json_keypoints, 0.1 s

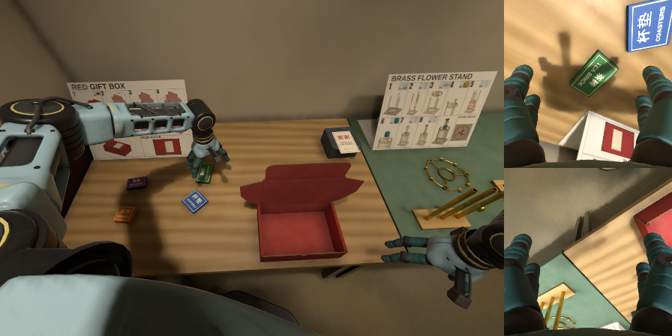R 339 -291 961, 0 1 -100, 20 98 0, 112, tips 19 -66 131, 19 66 131, -19 66 131, -19 -66 131. L 494 324 869, 1 7 -100, -81 58 3, 112, tips 19 65 131, 19 -65 131, -19 -65 131, -19 65 131. Base. Head 20 54. Camera 122 26 1473, 54 20 -81, 34 -94 0
{"right": {"points": [339.3, -292.1, 1080.7, 325.8, -356.0, 960.4, 352.2, -227.0, 961.1], "thumb": [18.6, -66.4, 131.1], "index": [18.6, 66.1, 131.4], "middle": [-18.6, 65.9, 131.2], "ring": [-18.6, -66.2, 131.3]}, "left": {"points": [493.0, 316.1, 989.0, 440.5, 362.2, 871.3, 547.6, 285.7, 867.2], "thumb": [18.7, 64.7, 131.2], "index": [18.6, -65.1, 131.2], "middle": [-18.6, -65.1, 130.9], "ring": [-18.6, 65.2, 130.9]}, "base": [0.0, 0.0, 0.000], "head": [0.349, 0.949]}

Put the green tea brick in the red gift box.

{"right": {"points": [338.5, -292.9, 1080.8, 325.0, -356.7, 960.4, 351.5, -227.7, 961.1], "index": [18.6, 66.0, 131.4], "middle": [-18.6, 66.4, 131.2], "ring": [-18.6, -65.5, 131.2]}, "left": {"points": [496.8, 324.9, 989.3, 437.7, 361.9, 871.5, 557.6, 307.6, 867.9], "thumb": [18.7, 65.5, 131.1], "index": [18.6, -65.2, 131.2], "middle": [-18.6, -65.2, 130.8]}, "base": [0.0, 0.2, 0.000]}
